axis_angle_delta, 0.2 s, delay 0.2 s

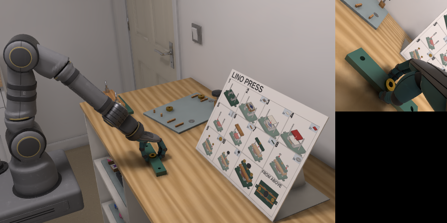R 429 -59 963, 0 -1 -100, 99 -11 0, 28, tips 13 19 104, 20 60 105, 6 60 105. Base. Camera 64 -1092 1652, 35 83 -43, 91 -42 -7

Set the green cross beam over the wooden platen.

position: 0.0 0.0 2.9; gripper: 1.3; thumb: 0.3 3.1 -1.2; index: -0.2 -1.7 -0.5; middle: -0.2 -1.6 -0.6
